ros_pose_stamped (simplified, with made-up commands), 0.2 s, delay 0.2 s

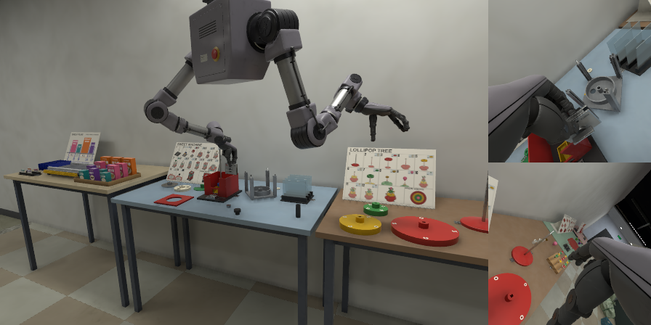R 481 -352 394, 5 -39 -92, 70 -64 30, 96, tips 15 -12 123, 26 105 124, 5 106 125, -16 106 122, -40 102 103. L 213 361 211, 1 1 -100, -94 -34 -1, 5, tips 15 -37 124, 21 -58 125, 5 -58 125, -12 -43 56, -28 -40 51. Base. Camera -613 -943 524, 56 80 -20, 81 -58 -4
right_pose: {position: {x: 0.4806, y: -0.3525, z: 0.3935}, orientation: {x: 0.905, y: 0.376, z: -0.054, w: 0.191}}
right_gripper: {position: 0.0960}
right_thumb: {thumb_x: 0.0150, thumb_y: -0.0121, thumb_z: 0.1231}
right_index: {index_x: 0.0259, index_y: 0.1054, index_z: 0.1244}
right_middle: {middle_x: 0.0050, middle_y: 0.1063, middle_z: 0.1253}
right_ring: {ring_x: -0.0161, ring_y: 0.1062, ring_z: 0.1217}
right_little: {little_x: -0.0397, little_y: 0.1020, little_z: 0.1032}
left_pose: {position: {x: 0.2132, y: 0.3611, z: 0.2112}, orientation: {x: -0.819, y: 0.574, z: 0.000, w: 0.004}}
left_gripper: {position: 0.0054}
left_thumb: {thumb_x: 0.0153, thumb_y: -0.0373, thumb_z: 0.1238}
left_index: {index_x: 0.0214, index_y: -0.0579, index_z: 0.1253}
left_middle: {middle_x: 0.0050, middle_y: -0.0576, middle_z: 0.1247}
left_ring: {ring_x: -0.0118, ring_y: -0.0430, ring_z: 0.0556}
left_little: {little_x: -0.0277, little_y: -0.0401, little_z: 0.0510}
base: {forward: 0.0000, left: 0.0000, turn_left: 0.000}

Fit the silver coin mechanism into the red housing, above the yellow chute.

right_pose: {position: {x: 0.4799, y: -0.3536, z: 0.3935}, orientation: {x: 0.905, y: 0.376, z: -0.053, w: 0.191}}
right_thumb: {thumb_x: 0.0150, thumb_y: -0.0120, thumb_z: 0.1231}
left_pose: {position: {x: 0.2126, y: 0.3598, z: 0.2113}, orientation: {x: -0.819, y: 0.574, z: 0.000, w: 0.004}}
left_gripper: {position: 0.0000}
left_thumb: {thumb_x: 0.0194, thumb_y: -0.0668, thumb_z: 0.1095}
left_index: {index_x: 0.0204, index_y: -0.0417, index_z: 0.1182}
left_middle: {middle_x: 0.0050, middle_y: -0.0428, middle_z: 0.1169}
left_ring: {ring_x: -0.0116, ring_y: -0.0423, ring_z: 0.0562}
left_little: {little_x: -0.0275, little_y: -0.0402, little_z: 0.0509}
base: {forward: 0.0062, left: 0.0820, turn_left: 0.107}
